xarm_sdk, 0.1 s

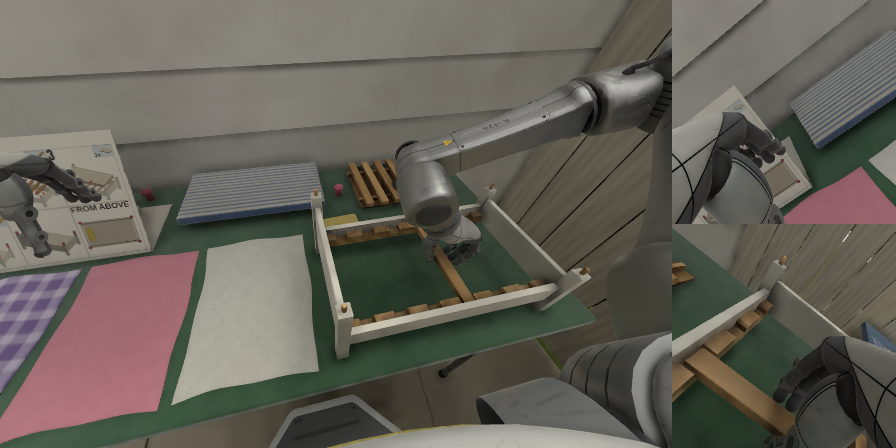R 400 -313 74, 1 0 -100, 5 -100 0, 33, tips 15 26 134, 25 75 135, 6 75 135, -11 76 132. L 492 353 232, 0 0 -100, -100 0 0, 104, tips 9 10 133, 25 -112 135, 6 -113 135, -11 -113 131. Base. Head -12 46. Camera 133 -16 507, 68 -14 -72, -21 -98 0
right.set_servo_cartesian([399.9, -312.9, 73.8, -179.9, -0.5, 3.1])
right.set_gripper_position(270)
right.move_thumb(14.6, 26.3, 134.0)
right.move_index(25.0, 75.5, 135.5)
right.move_middle(6.3, 75.5, 135.0)
right.move_ring(-11.4, 75.8, 131.6)
left.set_servo_cartesian([492.1, 353.0, 232.1, 179.9, -0.1, -90.0])
left.set_gripper_position(850)
left.move_thumb(8.8, 9.9, 133.1)
left.move_index(24.9, -112.5, 134.8)
left.move_middle(6.5, -112.6, 135.3)
left.move_ring(-11.4, -113.2, 131.3)
base.move(0.0, 0.0, 0.0)
head.move(-11.9, 45.9)

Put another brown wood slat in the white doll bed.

right.set_servo_cartesian([403.7, -313.0, 92.3, -180.0, -0.5, 3.1])
right.set_gripper_position(269)
right.move_thumb(14.8, 26.4, 134.0)
right.move_index(25.0, 75.7, 135.5)
right.move_middle(6.3, 75.6, 135.0)
right.move_ring(-11.4, 75.1, 131.6)
left.set_servo_cartesian([491.9, 353.1, 232.2, 179.9, -0.1, -90.0])
base.move(0.1, -0.1, 0.0)
